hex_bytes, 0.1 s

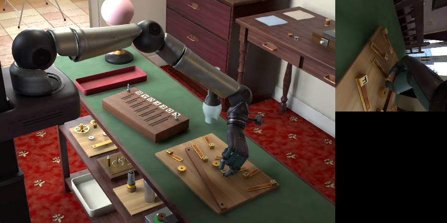R 196 913 1189, -51 83 -22, 40 0 -92, 11, tips 15 28 124, 15 65 125, 6 43 74, -10 40 66, -21 39 60. Base. Camera 940, 1 51 86, 100 -2 0

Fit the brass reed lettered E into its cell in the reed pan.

80080780D800800800ECD8008418008047CA803800800800800800800800800800800800800
